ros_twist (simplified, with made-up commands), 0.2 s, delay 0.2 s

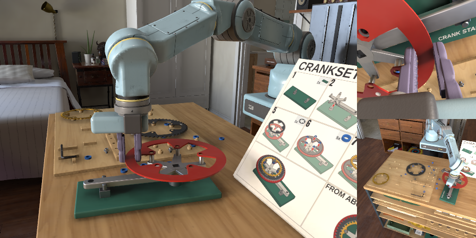R 704 317 914, 0 1 -100, 97 -25 0, 18. Base. Camera 822 866 1156, -34 -89 -29, -93 35 1

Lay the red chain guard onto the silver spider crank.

twist: {linear: {x: -0.002, y: 0.000, z: -0.004}, angular: {x: 0.00, y: 0.00, z: 0.00}}
gripper: {position: 0.000}
cmd_vel: {linear: {x: 0.000, y: 0.000}, angular: {z: 0.00}}
